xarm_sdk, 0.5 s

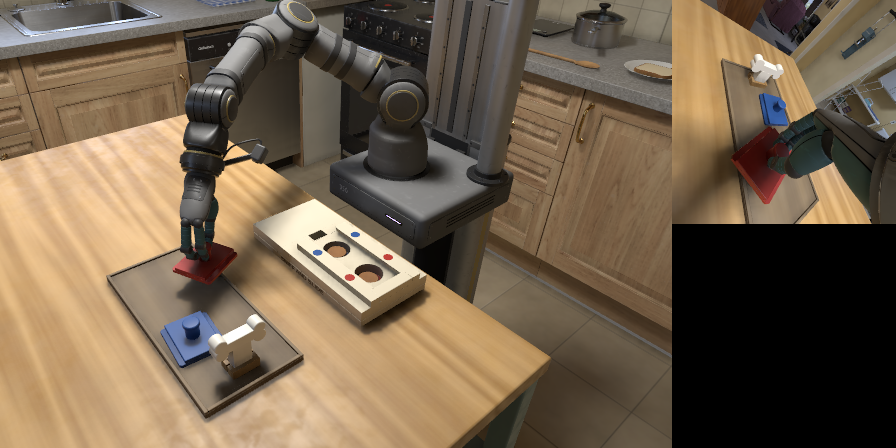R 578 91 73, 0 0 -100, 79 61 0, 13, tips 12 26 105, 19 51 106, 4 51 105. Base. Camera 846 709 565, -54 -63 -56, -77 64 2
arm.set_servo_cartesian([578.1, 90.7, 73.1, -179.9, 0.3, 127.8])
arm.set_gripper_position(133)
arm.move_thumb(12.3, 26.0, 104.5)
arm.move_index(18.6, 51.2, 105.8)
arm.move_middle(3.5, 51.4, 105.3)
base.move(0.0, 0.0, 0.0)

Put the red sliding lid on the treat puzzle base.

arm.set_servo_cartesian([498.9, 84.9, 88.1, -179.7, -0.3, 152.2])
arm.set_gripper_position(0)
arm.move_thumb(14.1, 40.7, 99.8)
arm.move_index(17.4, 40.9, 102.1)
arm.move_middle(3.4, 47.8, 104.0)
base.move(0.1, 0.0, 0.0)
